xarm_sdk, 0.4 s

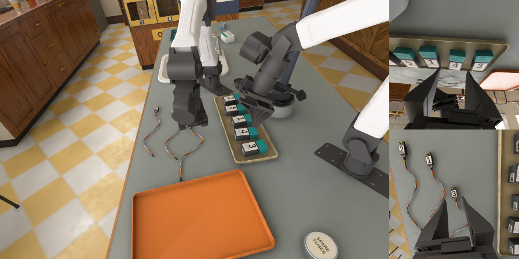R 289 -137 887, -8 -29 -95, -91 42 -5, 36. L 158 36 896, 40 -26 -88, 60 80 4, 57. Camera 579 402 1341, -37 -66 -65, -81 57 -12
right.set_servo_cartesian([289.2, -136.6, 887.4, -177.2, -17.3, -115.5])
right.set_gripper_position(408)
left.set_servo_cartesian([158.4, 36.4, 895.9, 177.3, 28.1, 141.5])
left.set_gripper_position(646)

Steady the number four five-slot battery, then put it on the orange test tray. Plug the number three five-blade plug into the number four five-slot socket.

right.set_servo_cartesian([290.5, -137.6, 879.2, -177.1, -20.6, -115.0])
left.set_servo_cartesian([159.3, 35.8, 887.9, 178.3, 31.1, 143.0])
